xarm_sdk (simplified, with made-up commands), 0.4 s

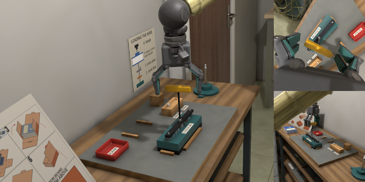R 583 -18 184, 0 0 -100, 92 38 0, 110. Base. Camera 191 883 568, 48 -80 -36, -87 -48 -10
arm.set_servo_cartesian([582.8, -17.9, 183.9, -180.0, -0.2, 112.6])
arm.set_gripper_position(834)
base.move(0.0, 0.0, 0.0)

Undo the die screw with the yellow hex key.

arm.set_servo_cartesian([582.0, -18.5, 183.8, -179.9, -0.2, 65.2])
base.move(0.1, 0.0, 0.0)
